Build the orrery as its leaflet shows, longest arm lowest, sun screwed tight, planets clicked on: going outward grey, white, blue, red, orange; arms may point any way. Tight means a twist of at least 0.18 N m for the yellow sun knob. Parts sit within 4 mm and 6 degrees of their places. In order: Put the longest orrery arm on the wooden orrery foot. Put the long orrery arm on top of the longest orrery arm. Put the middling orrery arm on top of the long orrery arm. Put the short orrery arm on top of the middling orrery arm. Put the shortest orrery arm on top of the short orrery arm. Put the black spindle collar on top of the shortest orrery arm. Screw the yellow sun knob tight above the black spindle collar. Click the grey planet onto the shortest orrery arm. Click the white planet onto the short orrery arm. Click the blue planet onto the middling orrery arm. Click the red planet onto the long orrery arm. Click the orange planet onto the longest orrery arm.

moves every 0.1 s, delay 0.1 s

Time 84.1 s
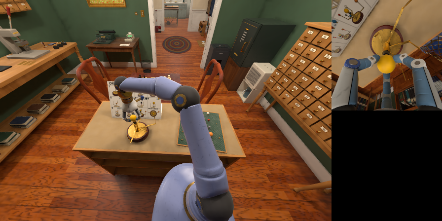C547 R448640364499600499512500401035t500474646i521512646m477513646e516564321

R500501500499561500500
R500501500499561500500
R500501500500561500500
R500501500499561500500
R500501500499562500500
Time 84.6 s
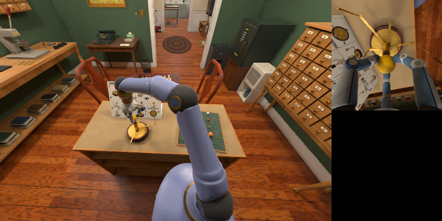C547 R447640364498600500417499444035t500474646i521512646m477513646e513561317

R500501500499562500500
R500501500499561500500
R501501500499561499500
R501501500499560499500
R501502501500560500500
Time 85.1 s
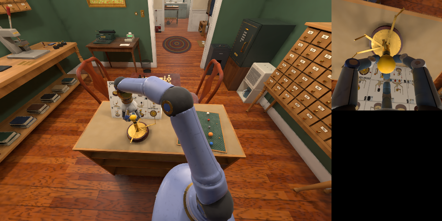C547 R447640364499600501413499549035t500474646i521512646m477513646e508558311

R501502501500561500500
R501502500499561500500
R501502501499561500500
R501502501499561499500
R501502500499561499500
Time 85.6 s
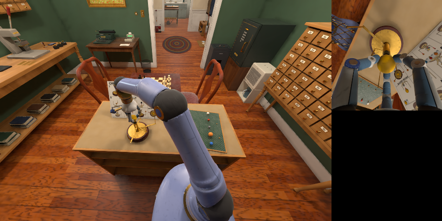C547 R447640364499600501493499600035t500474646i521512646m478513645e503557307

R501502500500561499500
R501502500500561499500
R501502500500561499500
R502502500499561500500
R501502500499561500500
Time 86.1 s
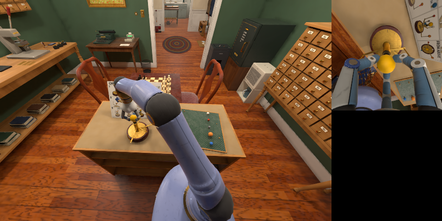C547 R447640364500600500591500542035t500474646i521511645m478513645e498558303

R501502501499561499500
R501502500499561499500i474486485
R501502500499557499500
R501502500500536499500
R501502501500514499500
